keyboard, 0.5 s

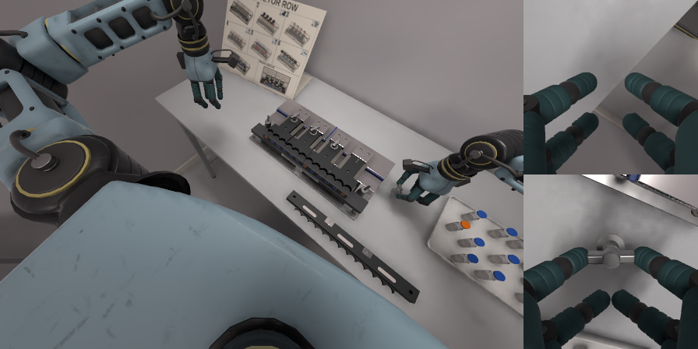R 439 496 186, 0 100 0, 36 0 93, 31, tips 19 -23 131, 19 24 131, -19 8 127, -19 -8 127. L -142 356 413, 0 100 0, -7 0 -100, 20, tips 19 18 131, 19 -18 131, -19 -18 131, -19 18 131. Base. Camera 550, 0 90 44, 100 0 0

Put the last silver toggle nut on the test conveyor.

R> a93 r61 w63 q10 x15 middle 0 -1 0 ring 0 1 0 L> x1
